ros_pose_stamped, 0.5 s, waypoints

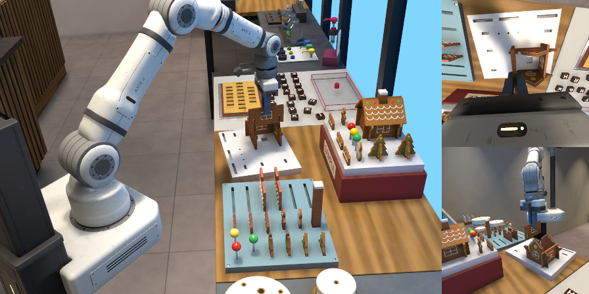R 675 -77 150, -1 0 -100, 63 77 -1, 6. Base. Camera -428 -853 874, 63 56 -54, 64 -77 -6
pose: {position: {x: 0.6755, y: -0.0773, z: 0.1503}, orientation: {x: -0.336, y: -0.942, z: 0.001, w: 0.005}}
gripper: {position: 0.0061}
base: {forward: 0.0000, left: 0.0000, turn_left: 0.000}

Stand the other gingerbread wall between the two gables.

pose: {position: {x: 0.6888, y: -0.0715, z: 0.1403}, orientation: {x: -0.341, y: -0.940, z: 0.000, w: 0.003}}
gripper: {position: 0.0005}
base: {forward: -0.0001, left: 0.0000, turn_left: 0.000}
